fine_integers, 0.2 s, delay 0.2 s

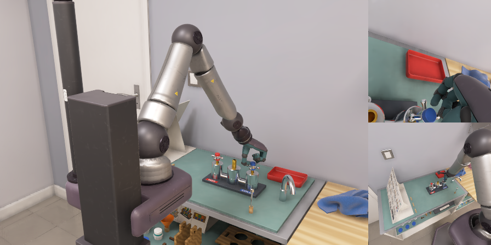R 561 -103 128, 0 0 -100, 87 -50 0, 16, tips 17 25 106, 17 69 107, 7 44 73, -10 41 64, -22 40 58. Base. Camera -608 -609 724, 77 56 -32, 58 -81 -1
56075,-10328,12776,27170,15763,-13,1633,1739,2491,10624,1719,6871,10747,656,4378,7339,-985,4119,6364,-2193,3961,5765,0,0,0

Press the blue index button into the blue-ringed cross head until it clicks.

55967,-10421,13984,27166,15765,-15,703,1739,2989,10624,1847,6005,10760,657,4374,7384,-986,4031,6586,-2098,3862,6005,0,1,-1
